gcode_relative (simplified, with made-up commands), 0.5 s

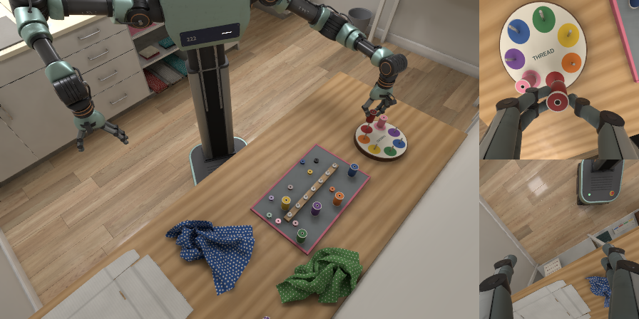R 415 -455 272, 0 0 -100, 0 100 0, 126, tips 0 -75 146, 12 74 147, -12 74 147. L 432 605 134, 0 0 -100, 0 -100 0, 23, tips 0 20 145, 12 -20 147, -12 -19 146. Base. Camera 1200 -154 1056, -59 13 -80, 26 96 -3

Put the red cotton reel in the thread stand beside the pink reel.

T2 G91 G1 X-3.1 Y6.8 Z0.4 A0.0 B0.0 C0.0 S7.6
